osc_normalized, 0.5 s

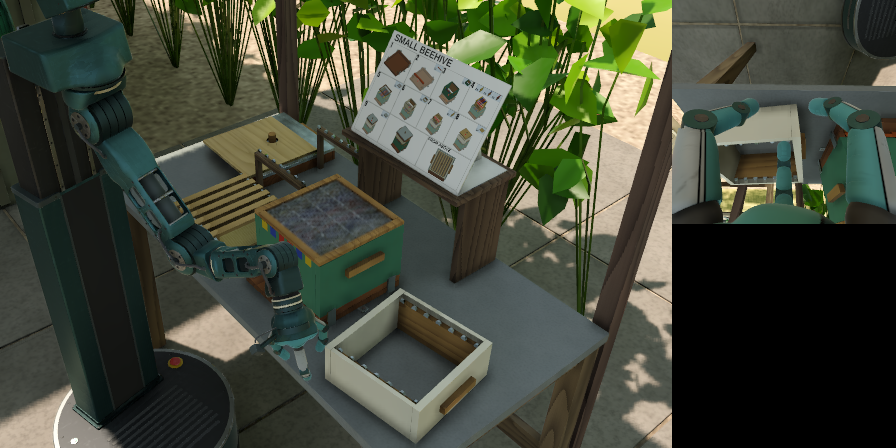R 619 17 151, 5 19 -98, -75 66 9, 67, tips 0 -42 152, 36 21 153, -36 21 152. Base. Camera 1360 -826 1360, -49 63 -61, 78 62 1

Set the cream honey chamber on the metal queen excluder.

[0.000, 0.000, 0.000, 0.000, 0.000, 0.000, 0.10, 0.000, 0.000, 0.000, 0.000, 0.000, 0.000, 0.000, 0.000, 0.000, 0.672, 0.039, 0.192]
